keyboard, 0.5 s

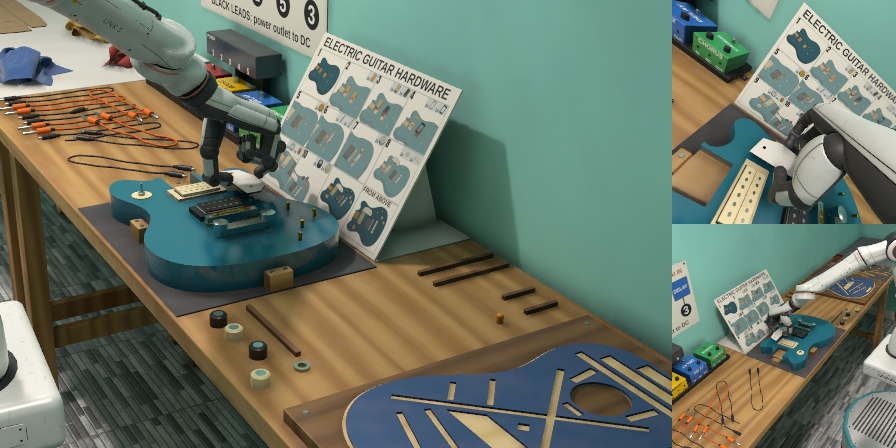R -140 656 1645, 5 100 1, 86 -5 51, 23, tips 24 36 155, 24 97 156, 9 64 89, -14 61 79, -31 59 72. Base. Camera 1520, 1 41 91, 100 -2 0

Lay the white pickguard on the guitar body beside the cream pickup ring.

> a2 f8 w3 x16
